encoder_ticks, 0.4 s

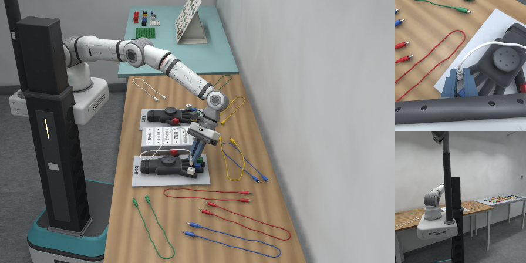R joints 110 72 40 -35 77 111, -304 -644 90, -50 27 -82, 50 87 -1, 10. Torso joints 503. Base. Camera -1697 -1009 1051, 84 21 -51, 25 -97 1
3296,2871,2502,1646,2922,3315,10,503,0,0,2048

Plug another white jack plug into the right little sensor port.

3296,2882,2498,1645,2917,3319,0,503,0,0,2048
